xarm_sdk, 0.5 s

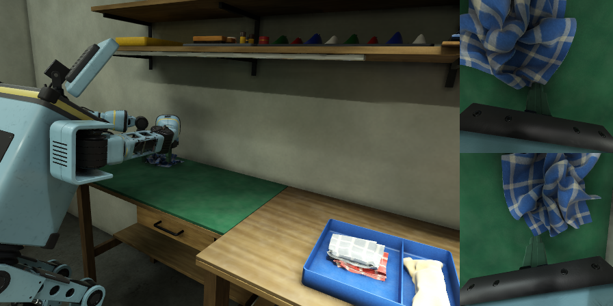R 676 -38 45, 7 6 -100, 100 0 7, 0. L 665 129 14, 1 -6 -100, -100 -8 0, 0. Base. Camera -477 -1053 513, 84 47 -27, 50 -86 5
right.set_servo_cartesian([675.8, -38.1, 45.1, 176.0, -3.3, 90.1])
right.set_gripper_position(0)
left.set_servo_cartesian([665.0, 129.4, 13.6, -179.8, -3.7, -85.2])
left.set_gripper_position(0)
base.move(0.0, 0.0, 0.0)

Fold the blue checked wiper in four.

right.set_servo_cartesian([675.9, -38.1, 45.0, 176.2, -3.3, 90.1])
right.set_gripper_position(20)
left.set_servo_cartesian([643.3, 135.3, 11.4, -180.3, -3.7, -85.2])
left.set_gripper_position(26)
base.move(0.0, -0.2, 0.0)
